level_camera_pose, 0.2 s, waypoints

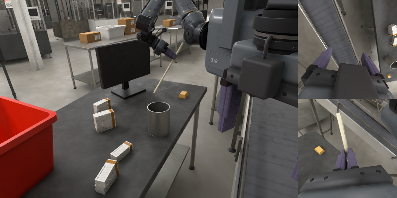R 134 296 1120, 79 61 1, 29 -36 -89, 10. L 139 168 203, 0 100 0, -50 0 86, 94. Camera 658, -1 45 89, 100 3 0
R534574530579561501529464411010 L535542301500600500450500586094

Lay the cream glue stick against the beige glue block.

R532578543573569504539465415000 L535542301500600500449500586094
